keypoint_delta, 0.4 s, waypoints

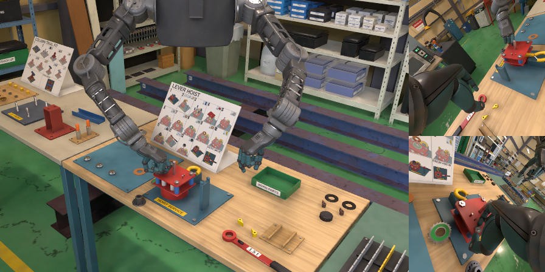R -162 863 1328, 0 100 0, 99 -1 -12, 12, tips 18 28 106, 17 66 109, 7 44 64, -10 42 57. L 168 732 1177, 0 100 1, 93 -1 37, 17, tips 15 -25 125, 15 -70 125, 6 -43 74, -10 -40 66. Base. Camera 947, 1 46 89, 100 -2 0

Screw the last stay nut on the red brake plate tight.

R499500501499500510503500491t499500500i500501499m499500510r500498507 Lt500500500i500501500m500500500r500500500 B500500500
